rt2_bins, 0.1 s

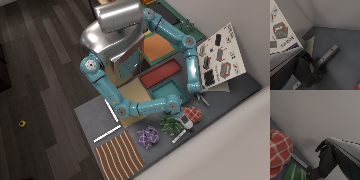R 669 -87 868, 13 -2 -99, 98 -14 13, 36, tips 15 11 117, 15 81 116, 6 44 74. L 623 211 772, 0 0 -100, -36 -93 0, 5, tips 18 -31 106, 18 -57 107, 6 -45 63. Base. Camera 605 -402 1781, -32 30 -90, 74 67 -5

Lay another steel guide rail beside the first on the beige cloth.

0 129 128 125 128 128 128 165 128 129 127 128 126 126 128 128 128 128 128 128 128 128 128 255 128 128 128 128 128 128 128 128 128 128 128 128
